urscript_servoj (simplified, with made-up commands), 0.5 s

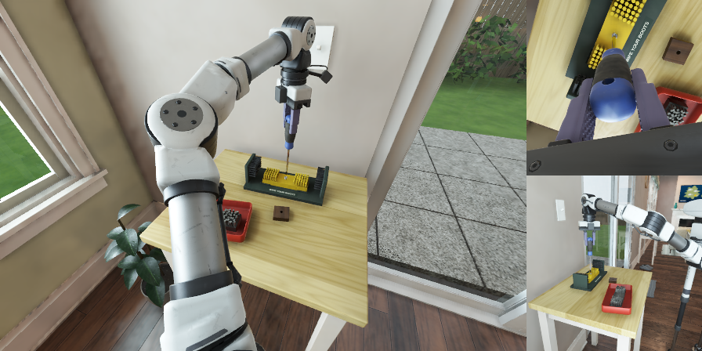R joints -10 120 92 60 63 103 -149, 791 -239 229, 0 0 -100, -99 -11 0, 32. Torso joints 499. Base. Head -14 38. Camera 253 -21 503, 76 -19 -62, -25 -97 0
servoj([-0.1740, 2.0866, 1.5992, 1.0487, 1.1040, 1.7930, -2.5975])
rq_move(180)
set_torso([0.499])
set_base([0.000, 0.000, 0.0000])
set_head([-0.2495, 0.6707])

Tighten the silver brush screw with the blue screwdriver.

servoj([-0.1879, 2.0786, 1.5992, 1.0777, 1.1063, 1.7761, -2.6044])
rq_move(186)
set_head([-0.2477, 0.6713])
